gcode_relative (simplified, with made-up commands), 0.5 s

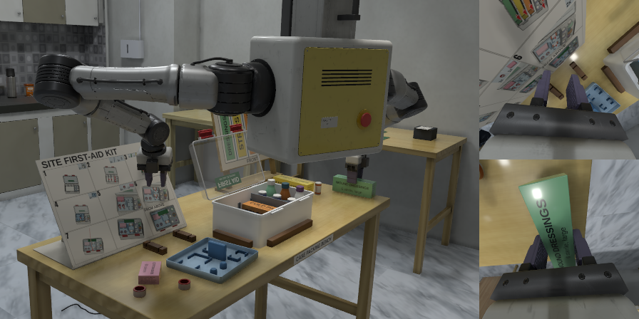R 451 -641 64, 0 0 -100, 37 -93 0, 45. L 423 232 179, 28 -19 -94, -57 -82 0, 30. Base. Camera -896 827 588, 81 -54 -23, -55 -83 3

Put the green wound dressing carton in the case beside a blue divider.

T1 G91 G1 X-17.2 Y62.7 Z55.0 A0.4 B-0.2 C-0.5 S38.1
